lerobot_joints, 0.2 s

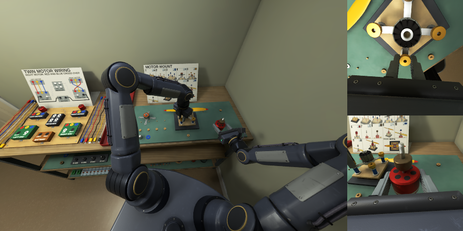R joints 19 42 11 130 -42 -53 -18, 504 -100 132, 78 57 -26, 59 -81 0, 57. L joints 3 41 20 95 -40 57 16, 490 132 102, 0 0 -100, -39 -92 0, 22. Torso joints 569. Base. Head 20 52. Camera 44 25 716, 58 21 -79, 35 -94 0
{"right_j1.pos": 19.4, "right_j2.pos": 42.2, "right_j3.pos": 10.7, "right_j4.pos": 129.7, "right_j5.pos": -41.8, "right_j6.pos": -52.9, "right_j7.pos": -17.7, "right_grip.pos": 52, "left_j1.pos": 2.6, "left_j2.pos": 41.4, "left_j3.pos": 20.0, "left_j4.pos": 95.3, "left_j5.pos": -39.7, "left_j6.pos": 57.2, "left_j7.pos": 15.8, "left_grip.pos": 20, "t1.pos": 568.6, "forward.pos": 0.0, "left.pos": 0.0, "turn_left.pos": 0.0, "pan.pos": 20.2, "tilt.pos": 51.7}

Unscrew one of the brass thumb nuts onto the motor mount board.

{"right_j1.pos": 19.4, "right_j2.pos": 42.2, "right_j3.pos": 10.7, "right_j4.pos": 129.8, "right_j5.pos": -41.8, "right_j6.pos": -53.0, "right_j7.pos": -17.7, "right_grip.pos": 43, "left_j1.pos": -1.2, "left_j2.pos": 40.5, "left_j3.pos": 14.5, "left_j4.pos": 95.3, "left_j5.pos": -35.8, "left_j6.pos": 55.5, "left_j7.pos": 42.5, "left_grip.pos": 0, "t1.pos": 568.8, "forward.pos": 0.0, "left.pos": 0.0, "turn_left.pos": 0.0, "pan.pos": 20.1, "tilt.pos": 51.6}
